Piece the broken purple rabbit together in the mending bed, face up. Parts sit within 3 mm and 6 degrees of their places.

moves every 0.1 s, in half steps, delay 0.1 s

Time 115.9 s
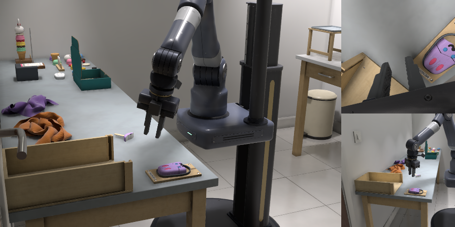C518 R486616556485598515593519470025e522513613

R477492512490574475500
R477492510492574473500
R477492512494572471500
R477492512497570470500
R477490510497570468500
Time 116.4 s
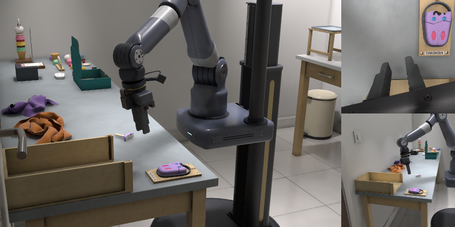C518 R479614559519598506552495415025e511514616

R475490508499568464500
R475490508501568462500
R473490508503568460500
R473490508504564458500
R473490508501556460500
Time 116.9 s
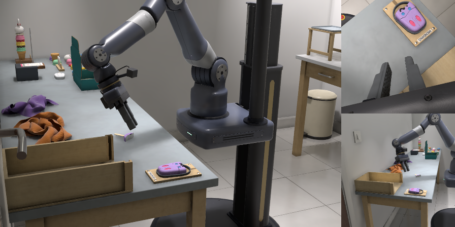C518 R472611561550585483486489402025e498518620

R479490506501546464500
R486492505502534472500
R488494503502524480500
R494496503501512488500
hold
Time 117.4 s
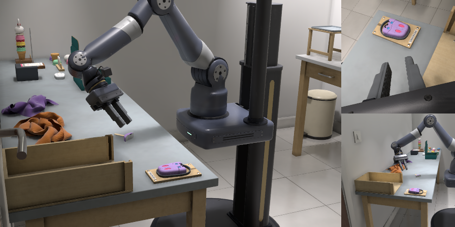C518 R467609562562570465451500413025e488522624

hold
hold
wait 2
R504498502
hold
hold
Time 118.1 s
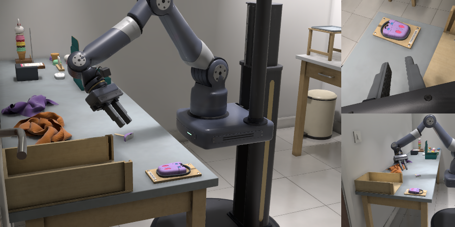C518 R467609562563569465451500413025e488522624

hold
B499497500
B498488500
R502498502 B496475500
B493462500
B491451500
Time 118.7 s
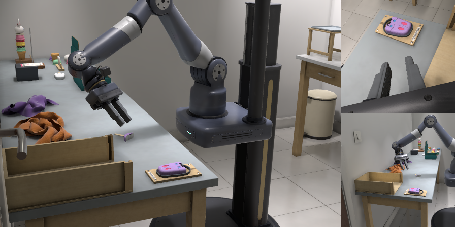C518 R466610565563569465451500413025e487522629

B490445499
B489441499
B489441500
B489442500
B490447499
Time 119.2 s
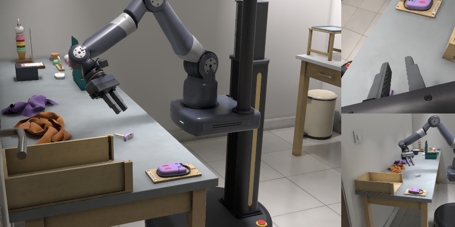C518 R460609597563569465451500413025e481522659

B492455499
B494465500
B496477500
B498491500
R502500498
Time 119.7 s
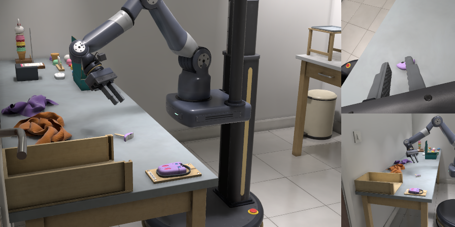C518 R456609620563569464450500413025e477522682

hold
hold
hold
R502520498498500502500
R503542494
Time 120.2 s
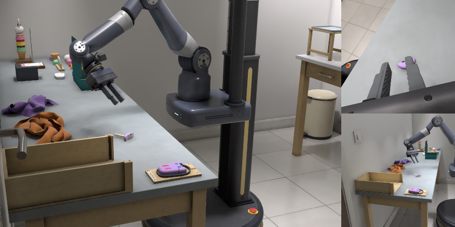C518 R456610620563569464451500413025e477522682

R503554494
R502556496500498500500
R502548500
R502534502500500500500
R502516502
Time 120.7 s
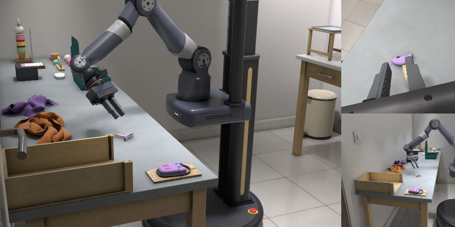C518 R456623619563569465451499413025e473529678

hold
hold
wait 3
R500498500
hold
hold
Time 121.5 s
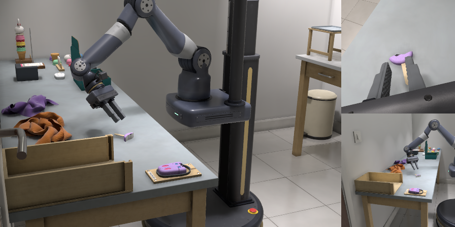C518 R456625619563569465451500413025e472530677

hold
R506526497502500500500
R511554491
R509556493
R504542498
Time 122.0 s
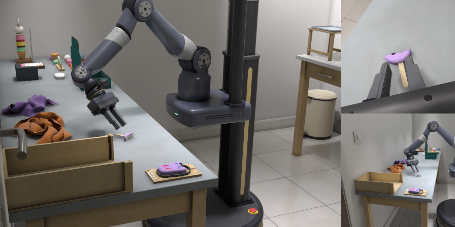C518 R457633617563570465451501413025e470533675

R502528502
R502520502
R500510502
R500506502
hold
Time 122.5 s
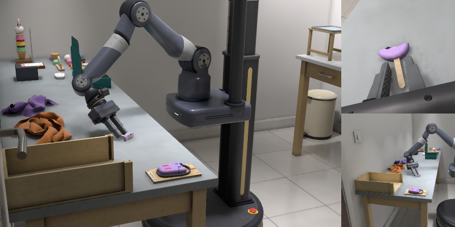C518 R458640617563570465451500413025e468537673

hold
hold
R502498502500500500482
hold
hold
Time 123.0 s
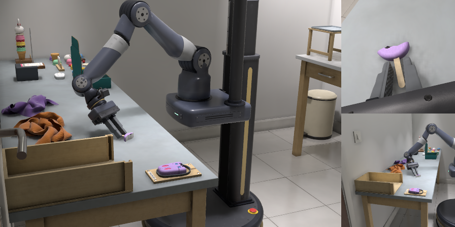C518 R458640617563570465451501413015e468538672

hold
R500498502
hold
R500498502500500500497
hold
R502498502
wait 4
R500490502
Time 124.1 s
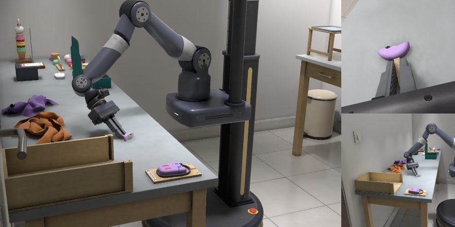C518 R458640617563570465451501413009e468538673

R500482502
R502472502
R504466500498498502500
R513460491493478515500
R521462484485456529500
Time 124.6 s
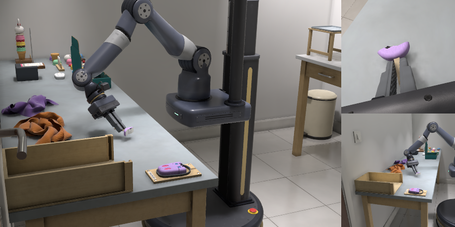C518 R458634617562571466453499412009e470534674

R530468474483442535500
R537478471485436537500
R539484467485432535500
R537488467485430533500
R537492465487430531500
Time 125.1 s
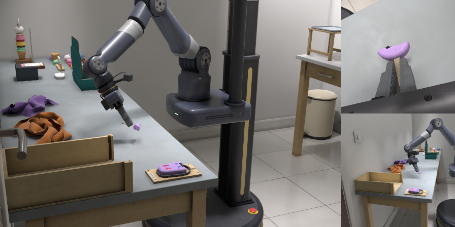C518 R467627608549586488514479403009e482528668

R537492465487430529500
R537492465488428527500
R537492463490428527500
R535494463492430525500
R537496461494428526500
